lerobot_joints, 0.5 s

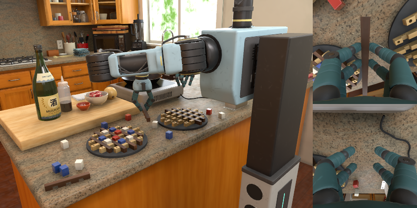R joints 102 43 -111 86 -80 78 -52, 534 -234 120, -1 0 -100, 3 -100 0, 34, tips 19 -25 131, 19 25 131, -19 25 131, -19 -25 131. L joints 81 45 -89 111 -98 88 -53, 433 145 95, 0 1 -100, -48 -88 -1, 8, tips 19 13 130, 19 -12 130, -19 -12 131, -19 13 130. Torso joints 792. Base. Camera -426 784 469, 73 -61 -32, -65 -76 -2
{"right_j1.pos": 101.9, "right_j2.pos": 43.2, "right_j3.pos": -111.1, "right_j4.pos": 85.8, "right_j5.pos": -80.2, "right_j6.pos": 78.0, "right_j7.pos": -51.5, "right_grip.pos": 31, "right_thumb_x.pos": 18.6, "right_thumb_y.pos": -25.1, "right_thumb_z.pos": 131.3, "right_index_x.pos": 18.6, "right_index_y.pos": 25.3, "right_index_z.pos": 130.6, "right_middle_x.pos": -18.6, "right_middle_y.pos": 24.9, "right_middle_z.pos": 130.9, "right_ring_x.pos": -18.6, "right_ring_y.pos": -24.8, "right_ring_z.pos": 131.0, "left_j1.pos": 81.1, "left_j2.pos": 45.0, "left_j3.pos": -88.7, "left_j4.pos": 111.1, "left_j5.pos": -97.9, "left_j6.pos": 88.0, "left_j7.pos": -52.6, "left_grip.pos": 7, "left_thumb_x.pos": 18.6, "left_thumb_y.pos": 12.7, "left_thumb_z.pos": 130.2, "left_index_x.pos": 18.6, "left_index_y.pos": -11.7, "left_index_z.pos": 130.5, "left_middle_x.pos": -18.6, "left_middle_y.pos": -11.6, "left_middle_z.pos": 130.5, "left_ring_x.pos": -18.6, "left_ring_y.pos": 12.9, "left_ring_z.pos": 130.3, "t1.pos": 791.7, "forward.pos": 0.0, "left.pos": 0.0, "turn_left.pos": 0.0}

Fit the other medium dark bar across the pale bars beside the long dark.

{"right_j1.pos": 101.9, "right_j2.pos": 43.2, "right_j3.pos": -111.1, "right_j4.pos": 85.9, "right_j5.pos": -80.2, "right_j6.pos": 78.0, "right_j7.pos": -51.5, "right_grip.pos": 31, "right_thumb_x.pos": 18.6, "right_thumb_y.pos": -25.5, "right_thumb_z.pos": 130.9, "right_index_x.pos": 18.6, "right_index_y.pos": 25.4, "right_index_z.pos": 130.6, "right_middle_x.pos": -18.6, "right_middle_y.pos": 24.3, "right_middle_z.pos": 130.3, "right_ring_x.pos": -18.6, "right_ring_y.pos": -25.1, "right_ring_z.pos": 130.9, "left_j1.pos": 75.8, "left_j2.pos": 21.3, "left_j3.pos": -90.4, "left_j4.pos": 103.9, "left_j5.pos": -104.4, "left_j6.pos": 87.7, "left_j7.pos": -6.7, "left_grip.pos": 0, "left_thumb_x.pos": 18.6, "left_thumb_y.pos": 0.9, "left_thumb_z.pos": 125.4, "left_index_x.pos": 18.6, "left_index_y.pos": 7.1, "left_index_z.pos": 120.7, "left_middle_x.pos": -18.6, "left_middle_y.pos": 7.4, "left_middle_z.pos": 120.7, "left_ring_x.pos": -18.6, "left_ring_y.pos": -6.1, "left_ring_z.pos": 121.3, "t1.pos": 791.7, "forward.pos": 0.1, "left.pos": 0.1, "turn_left.pos": 0.0}
